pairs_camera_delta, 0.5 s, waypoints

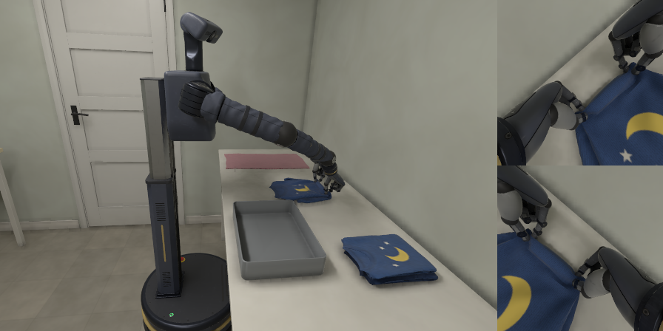R 394 132 1293, -23 86 45, 92 3 40, 0, tips 16 36 124, 17 55 126, 7 44 67, -10 42 58, -22 42 52. L 376 82 1428, -20 96 19, -98 -21 5, 0, tips 16 -39 125, 17 -56 126, 7 -44 67, -10 -41 59, -21 -40 53. Base. Camera 592, 4 -94 -35

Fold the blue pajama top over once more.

R: position x=+0 y=-1 z=+0 grip=+27 thumb thumb_x=-1 thumb_y=-19 thumb_z=+0 index index_x=-1 index_y=+21 index_z=-1 middle middle_x=-1 middle_y=+0 middle_z=+7 ring ring_x=+0 ring_y=-1 ring_z=+6 little little_x=+1 little_y=-2 little_z=+6 | L: position x=-1 y=+0 z=+0 rotation rx=-0.1 ry=+0.1 rz=-0.1 grip=+27 thumb thumb_x=-1 thumb_y=+21 thumb_z=+0 index index_x=-2 index_y=-20 index_z=-1 middle middle_x=+0 middle_y=+0 middle_z=+8 ring ring_x=+0 ring_y=+1 ring_z=+8 little little_x=+0 little_y=+2 little_z=+6 | base forward=+0 left=+0 turn_left=+0.0
